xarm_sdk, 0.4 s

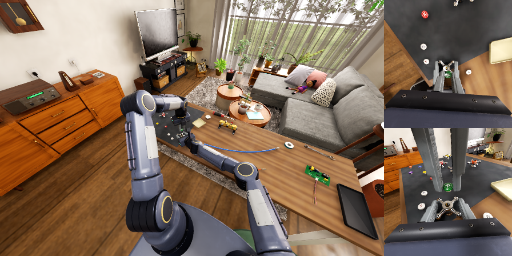R 541 439 17, 44 79 -42, 87 -49 0, 52. L 542 431 86, 2 1 -100, 83 -55 1, 16. Camera 43 74 736, 60 33 -72, 50 -87 2
right.set_servo_cartesian([540.7, 438.9, 16.6, -179.4, -65.4, 60.2])
right.set_gripper_position(399)
left.set_servo_cartesian([541.6, 430.9, 86.4, 179.7, -1.2, 56.4])
left.set_gripper_position(127)

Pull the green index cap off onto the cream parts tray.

right.set_servo_cartesian([522.7, 438.3, 61.0, -180.3, -65.6, 61.0])
right.set_gripper_position(323)
left.set_servo_cartesian([619.8, 410.6, 89.1, 179.2, -6.2, 43.9])
left.set_gripper_position(90)
